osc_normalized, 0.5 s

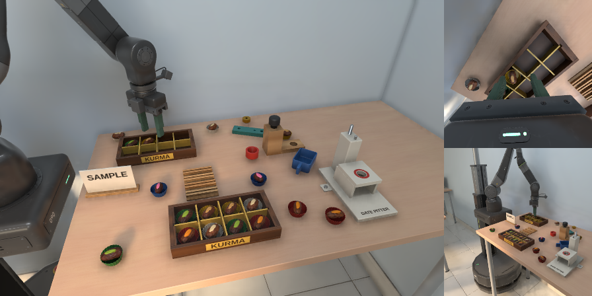R 396 183 865, 0 0 -100, 72 -69 0, 53. Base. Camera 475 -540 1286, 15 80 -58, 98 -20 -2

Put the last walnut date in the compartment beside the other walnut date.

[0.725, -0.060, 0.019, -0.007, -0.001, 0.212, 0.04, 0.000, 0.000, 0.000]
